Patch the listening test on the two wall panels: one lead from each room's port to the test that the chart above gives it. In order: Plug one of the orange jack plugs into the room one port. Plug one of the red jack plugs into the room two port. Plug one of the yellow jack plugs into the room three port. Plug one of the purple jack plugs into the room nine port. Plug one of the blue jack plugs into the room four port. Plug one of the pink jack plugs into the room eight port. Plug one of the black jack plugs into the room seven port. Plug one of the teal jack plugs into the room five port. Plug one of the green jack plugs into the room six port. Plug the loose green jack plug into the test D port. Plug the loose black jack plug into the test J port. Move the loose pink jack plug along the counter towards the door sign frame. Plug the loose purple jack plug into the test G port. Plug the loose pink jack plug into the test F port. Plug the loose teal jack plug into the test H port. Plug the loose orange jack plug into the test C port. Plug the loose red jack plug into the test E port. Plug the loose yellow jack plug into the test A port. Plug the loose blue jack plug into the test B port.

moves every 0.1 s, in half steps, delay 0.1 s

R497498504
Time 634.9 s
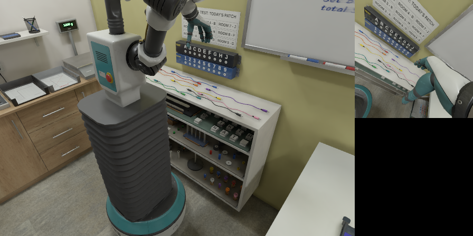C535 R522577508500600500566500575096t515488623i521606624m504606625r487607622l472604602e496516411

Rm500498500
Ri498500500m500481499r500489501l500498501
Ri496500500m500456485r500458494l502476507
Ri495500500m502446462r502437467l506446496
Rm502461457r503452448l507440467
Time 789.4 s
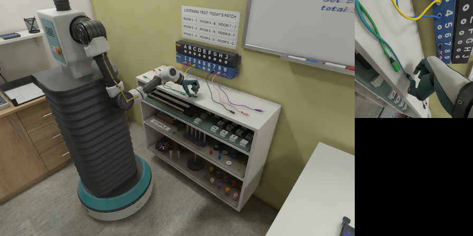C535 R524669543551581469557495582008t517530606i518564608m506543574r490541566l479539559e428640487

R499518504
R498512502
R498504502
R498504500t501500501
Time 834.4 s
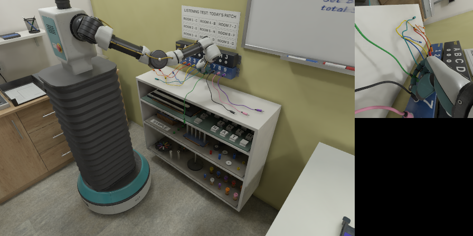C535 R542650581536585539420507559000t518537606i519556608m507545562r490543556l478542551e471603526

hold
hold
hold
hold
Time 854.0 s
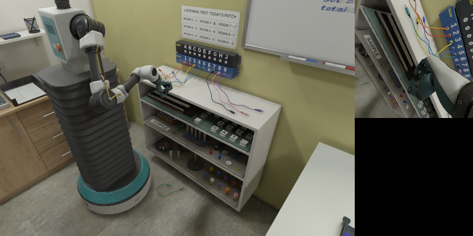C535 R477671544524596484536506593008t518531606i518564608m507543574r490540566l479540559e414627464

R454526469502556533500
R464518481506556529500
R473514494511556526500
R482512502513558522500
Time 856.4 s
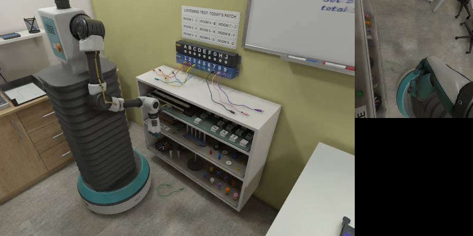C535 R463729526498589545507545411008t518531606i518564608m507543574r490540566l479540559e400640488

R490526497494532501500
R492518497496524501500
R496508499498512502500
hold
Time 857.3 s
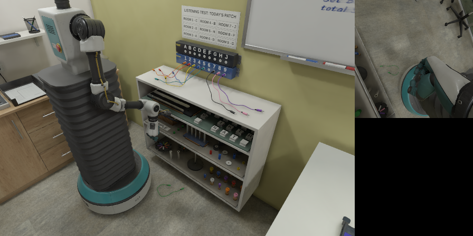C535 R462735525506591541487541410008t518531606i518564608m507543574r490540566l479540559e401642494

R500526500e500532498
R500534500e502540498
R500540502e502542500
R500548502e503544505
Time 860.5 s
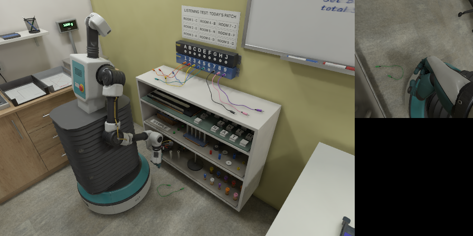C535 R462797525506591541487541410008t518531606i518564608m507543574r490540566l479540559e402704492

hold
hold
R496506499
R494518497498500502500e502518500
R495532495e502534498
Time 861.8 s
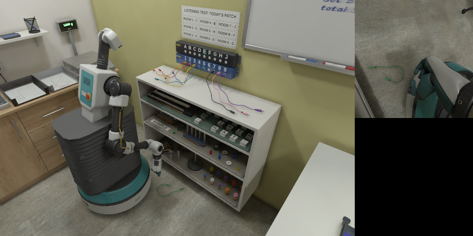C535 R461818524505592539487540409008t518531606i518564608m507543574r490540566l479540559e403721492

R500538500e505542495
R502536500e505540495
R500536500e505540495
R502536502e505540497
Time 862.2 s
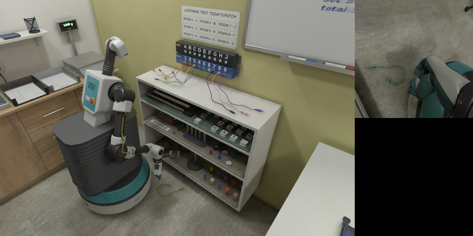C535 R461827524505592539487540409008t518531606i518564608m507543574r490540566l479540559e404730491

R502534502e507540495
R503524505502500498500e506536489
R503510505e504524488
hold
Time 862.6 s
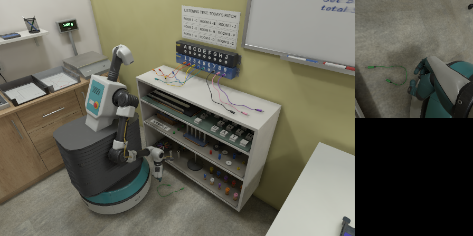C535 R461834525505591540487540410008t518531606i518564608m507543574r490540566l479540559e405739489

R502496502
hold
hold
hold
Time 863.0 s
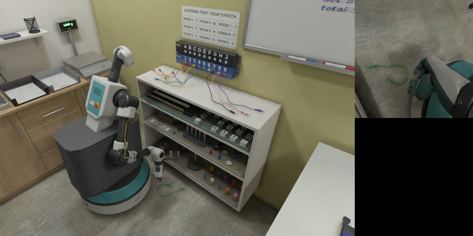C535 R462834525505591540487541410008t518531606i518564608m507543574r490540566l479540559e405740488

R498498498t500499501i500501502
Rt500493509i498509511
Rt501478517i497525517
Rt500469516i498533513
Rt498468507i500526504
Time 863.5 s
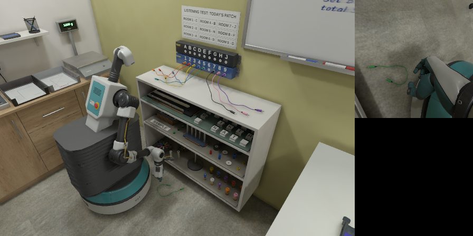C535 R462834525505591540487541410023t518521617i515577621m507543574r490540566l479540559e405740488

Rt497480500i501515498
Rt498490498
Rt499496499
hold
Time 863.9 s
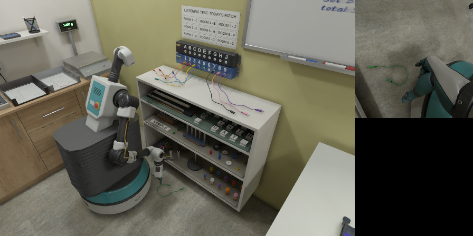C535 R462834525505591540487541410069t516489624i515605624m507543574r490540566l479540559e405740488

R500498502500494498500t500511501i500489501
R501496504500482498500
R503496505498466500500t500514500i500486500
R506498503498454500500t500511500i500487500
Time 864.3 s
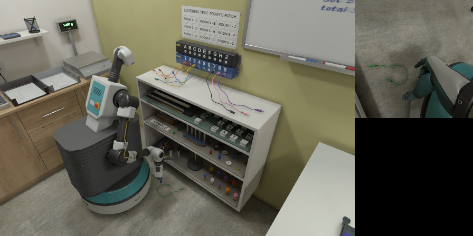C535 R462834526503591541493541409057t516497625i515595625m507543574r490540566l479540559e405740489

R508504499498446500500t500513500i500486500
R508506497496440499500t500514500i500487500
R508508497494438499500t500512500i500488500
R507512495494436499500t500510500i500488500
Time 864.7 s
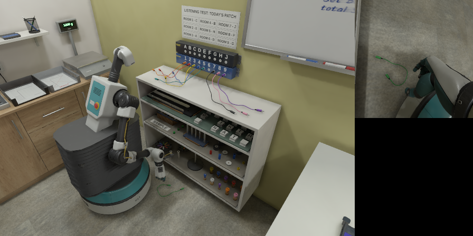C535 R463835526487592537528539412033t516513624i515579625m507543574r490540566l479540559e405740489

R505512493494436499500t500509500i500489500
R505512491492438499500t500509500i500496500
R507514491492438499500t500503500i500496500
R507518495492436497500t500504500
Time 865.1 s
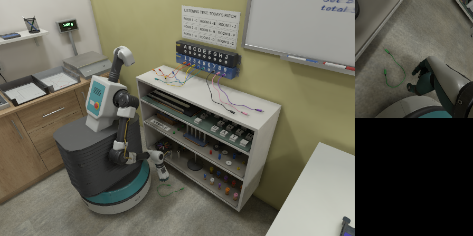C535 R464838524473593523565535433014t516525625i515566625m507543574r490540566l479540559e405740489

R506520499493436495500t500504499i500496499
R507524507495436493500t501516496i502486496m500500498r500501498l500500498
R506528513495436493500t500505499i501495499m500500499r500501500l500499500
R503532519495438491500t500511497i501490497m500500498r500500498l500500498
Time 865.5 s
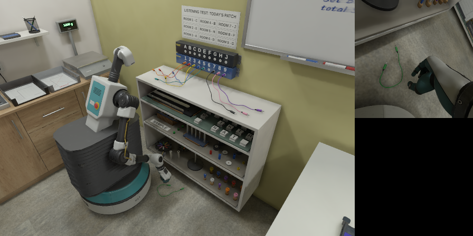C535 R466843523469595503590531470003t516533623i516559624m507543574r490540565l479540559e405742491

R501532522497438492500t499493502i498509502m500500501r500500501l500500501
R501532524497438492500t499492502
R501530522495438493500
R501528520491438493500
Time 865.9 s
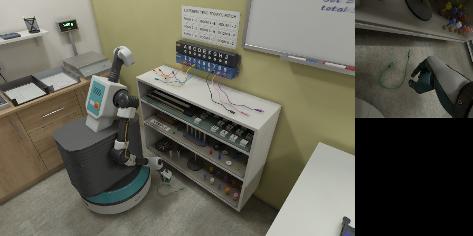C535 R467851527476596487596526514004t515533624i516561624m507543574r490541565l479539559e405745496

R502528516489436492500
R502526512489438494500
R505528511489440494500
R504534513491438495500
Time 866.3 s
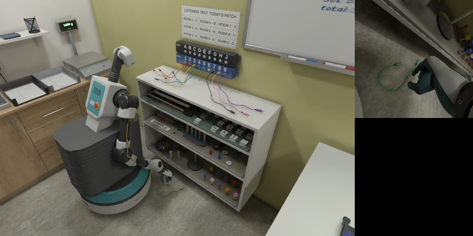C535 R468857530490595471580525554009t515530624i515564625m507543574r490541566l479539559e407748501

R505534519495442495500
R505534523501450496500
R505532523503458496500
R506530527505466495500
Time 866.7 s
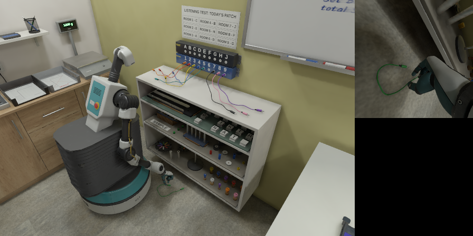C535 R470865533506594467552525582009t515530624i515564625m507543574r490541566l479539559e411751508

R506526533507472495500
R504522533507478495500
R500514526506486497500
R500506518504492499500
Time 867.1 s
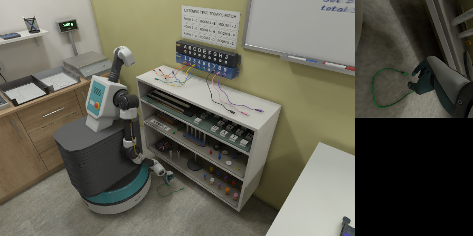C535 R471872540516595474534520592009t515530624i515564625m507543574r490541566l479539559e417754514

R499500508
hold
hold
hold
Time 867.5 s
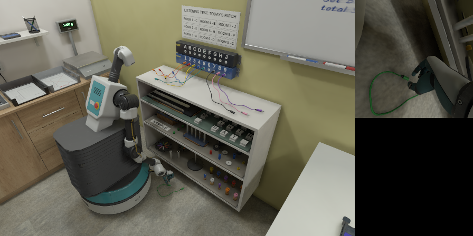C535 R471873542518595476531518593009t515530624i515564625m507543574r490541566l479539559e418754516

hold
hold
hold
R500496498
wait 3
R500504502
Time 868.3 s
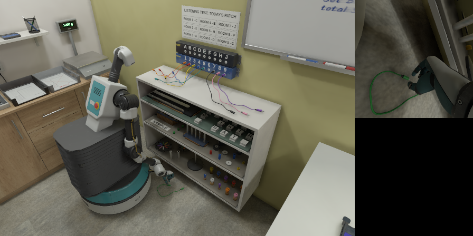C535 R471873542518595476531518593009t515530624i515564625m507543574r490541566l479539559e418754516

R502512502
R502514502
R502514500502498500500
R500514500
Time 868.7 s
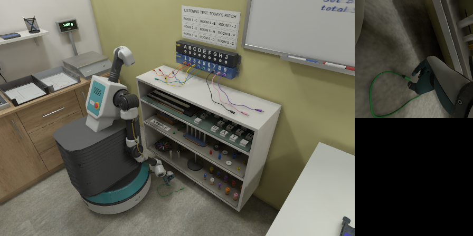C535 R471876542518596476531518593009t515530624i515564625m507543574r490541566l479539559e421755518

R502512502
R498512502
R500510502
R500508500
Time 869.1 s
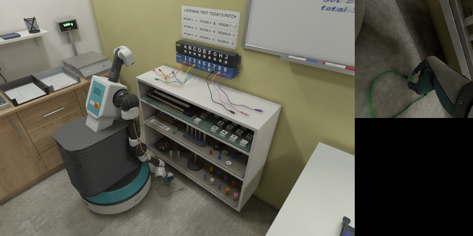C535 R472880542518596477531517594009t515530624i515564625m507543574r490541566l479539559e426756521

R502504500
R500502500
hold
R498498500
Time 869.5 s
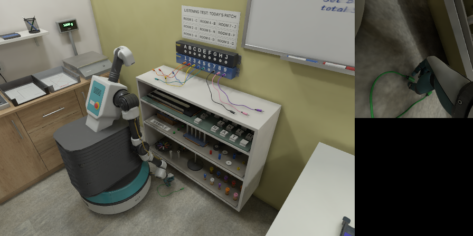C535 R472882543518596477530517594009t515530624i515564625m507543574r490541566l479539559e431756523

hold
hold
hold
R502498502500502498500
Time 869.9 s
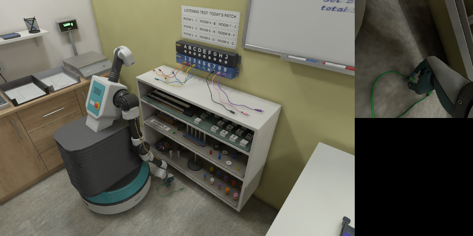C535 R472882542518596477530517594009t515530624i515564625m507543574r490541566l479539559e431756524

R502500502498506498500
R502500500498508500500i500501501
R500502498498508500500e518498513
Ri499504502e523496509
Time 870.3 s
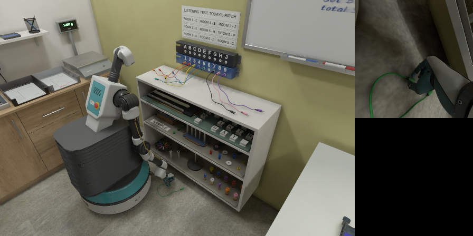C535 R472883543517596476535517592007t515530624i516560624m507543574r490541566l479539559e432756525

R497502494i499506502
Ri499508502
Ri498510503
Ri498511503
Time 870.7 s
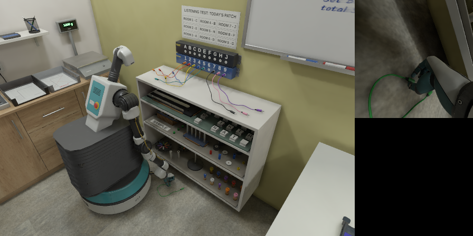C535 R472883544518595476536517592006t515529624i516558624m507543574r490541566l479539559e435755527

Ri498512503
Ri498513503
R495502491498500502500i498515503
R495500489i498516503e492502499
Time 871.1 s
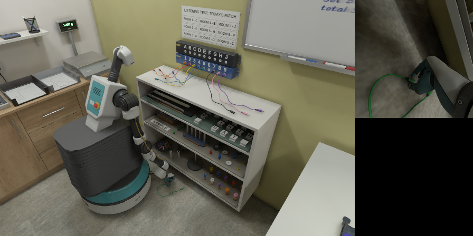C535 R472883544518596476536516592006t515530624i516558624m507543574r490541566l479539559e435755526

R495496491i497517503e479504493
R491496491500502500500i497517503e489500488
R491496493504502499500e510496485
R496496497505502497500i498514503e520494489
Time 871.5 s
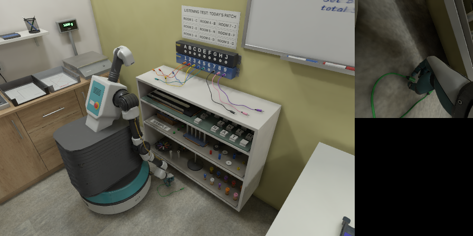C535 R472882542517596477536515592009t515530624i515564625m507543574r490541566l479539559e432755524

R498496502502502498500e524496501
R499498504e525496511
R500500502500500500500e524498515
R500500502i499511501e522500515
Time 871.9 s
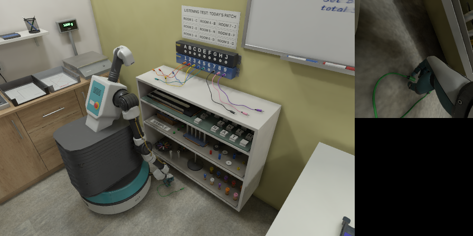C535 R471882542518596479537513592009t515530624i515564626m507543574r490541566l479539559e436754523

hold
hold
hold
Ri498513501e496502501
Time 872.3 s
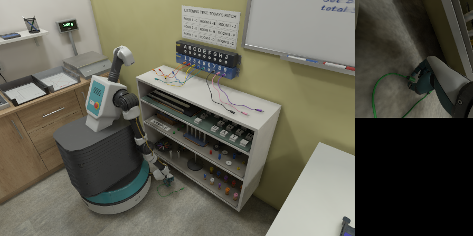C535 R472882542519596480537512592009t515529624i515564626m507543574r490541566l479539559e438754524

R498498500t500505500i500500501
Ri501495500
Rt500505500i501494500
Rt500504500i501493499
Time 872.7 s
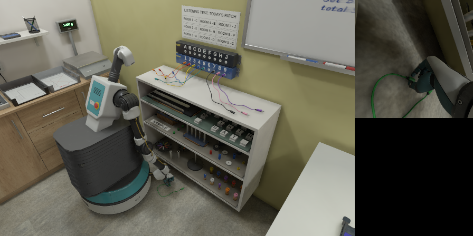C535 R472882543519596480537512592003t515534624i515561626m507543574r490541566l479539559e437754523

R497496495t500502500i501493499
R496496497t500499500i501494500
Rt501504499i501496499
Rt501509497i501494497m500500498r500500498l500500498
